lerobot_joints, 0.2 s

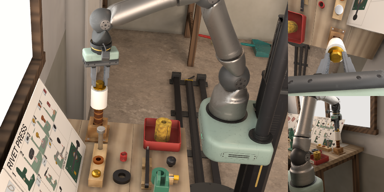R joints -20 21 2 86 -1 73 93, 530 197 221, 0 0 -100, 94 34 0, 29. Torso joints 421. Camera 417 1569 1064, -2 -84 -54, -100 -2 8
{"j1.pos": -20.2, "j2.pos": 21.0, "j3.pos": 2.3, "j4.pos": 85.9, "j5.pos": -0.9, "j6.pos": 72.9, "j7.pos": 92.9, "grip.pos": 27, "t1.pos": 420.9}

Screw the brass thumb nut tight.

{"j1.pos": -23.7, "j2.pos": 21.0, "j3.pos": -2.3, "j4.pos": 86.0, "j5.pos": 0.8, "j6.pos": 72.9, "j7.pos": 117.6, "grip.pos": 1, "t1.pos": 421.0}
